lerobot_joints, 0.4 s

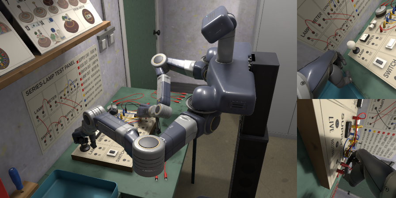R joints 11 85 -123 108 35 -113 74, 439 -169 64, 15 -83 -54, 98 19 -1, 0, tips 17 38 105, 18 58 107, 6 45 62, -10 42 56, -22 41 51. L joints 63 96 -92 91 94 -51 4, 553 264 160, 0 0 -100, -90 43 0, 10, tips 18 -29 106, 18 -65 108, 6 -43 74, -10 -41 66, -22 -39 59. Torso joints 576. Base. Camera 14 1000 874, 28 -82 -50, -95 -30 -5
{"right_j1.pos": 10.9, "right_j2.pos": 85.3, "right_j3.pos": -122.7, "right_j4.pos": 107.9, "right_j5.pos": 35.0, "right_j6.pos": -112.8, "right_j7.pos": 73.5, "right_grip.pos": 0, "right_thumb_x.pos": 16.7, "right_thumb_y.pos": 37.9, "right_thumb_z.pos": 104.7, "right_index_x.pos": 18.4, "right_index_y.pos": 57.9, "right_index_z.pos": 107.2, "right_middle_x.pos": 6.1, "right_middle_y.pos": 45.4, "right_middle_z.pos": 62.4, "right_ring_x.pos": -9.9, "right_ring_y.pos": 42.1, "right_ring_z.pos": 56.2, "right_little_x.pos": -21.7, "right_little_y.pos": 41.4, "right_little_z.pos": 51.1, "left_j1.pos": 62.7, "left_j2.pos": 96.3, "left_j3.pos": -91.6, "left_j4.pos": 91.2, "left_j5.pos": 93.7, "left_j6.pos": -51.3, "left_j7.pos": 3.9, "left_grip.pos": 10, "left_thumb_x.pos": 17.8, "left_thumb_y.pos": -29.1, "left_thumb_z.pos": 106.4, "left_index_x.pos": 17.5, "left_index_y.pos": -64.6, "left_index_z.pos": 107.7, "left_middle_x.pos": 6.4, "left_middle_y.pos": -43.5, "left_middle_z.pos": 74.3, "left_ring_x.pos": -9.6, "left_ring_y.pos": -40.5, "left_ring_z.pos": 65.8, "left_little_x.pos": -21.7, "left_little_y.pos": -39.5, "left_little_z.pos": 59.1, "t1.pos": 575.8, "forward.pos": 0.0, "left.pos": 0.0, "turn_left.pos": 0.0}

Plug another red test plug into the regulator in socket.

{"right_j1.pos": 10.0, "right_j2.pos": 84.2, "right_j3.pos": -123.0, "right_j4.pos": 107.3, "right_j5.pos": 34.5, "right_j6.pos": -113.2, "right_j7.pos": 74.2, "right_grip.pos": 0, "right_thumb_x.pos": 19.6, "right_thumb_y.pos": 49.6, "right_thumb_z.pos": 97.8, "right_index_x.pos": 21.4, "right_index_y.pos": 43.9, "right_index_z.pos": 99.0, "right_middle_x.pos": 6.1, "right_middle_y.pos": 45.4, "right_middle_z.pos": 62.3, "right_ring_x.pos": -10.4, "right_ring_y.pos": 41.6, "right_ring_z.pos": 56.7, "right_little_x.pos": -21.2, "right_little_y.pos": 40.9, "right_little_z.pos": 51.4, "left_j1.pos": 62.7, "left_j2.pos": 96.3, "left_j3.pos": -91.6, "left_j4.pos": 91.2, "left_j5.pos": 93.6, "left_j6.pos": -51.3, "left_j7.pos": 3.9, "left_grip.pos": 10, "left_thumb_x.pos": 17.6, "left_thumb_y.pos": -28.9, "left_thumb_z.pos": 106.6, "left_index_x.pos": 17.4, "left_index_y.pos": -64.4, "left_index_z.pos": 107.7, "left_middle_x.pos": 6.4, "left_middle_y.pos": -43.5, "left_middle_z.pos": 74.2, "left_ring_x.pos": -9.7, "left_ring_y.pos": -40.3, "left_ring_z.pos": 65.3, "left_little_x.pos": -21.5, "left_little_y.pos": -39.5, "left_little_z.pos": 59.2, "t1.pos": 575.7, "forward.pos": 0.0, "left.pos": 0.0, "turn_left.pos": 0.0}
